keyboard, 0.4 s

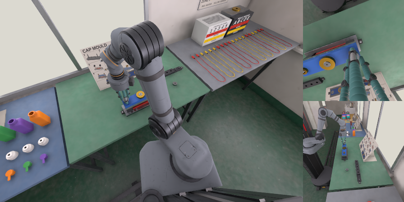R -157 609 413, 0 100 0, -60 0 -80, 33. Base. Head -8 57. Camera 743, 0 84 55, 100 0 0

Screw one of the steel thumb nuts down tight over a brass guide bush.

> q2 z10
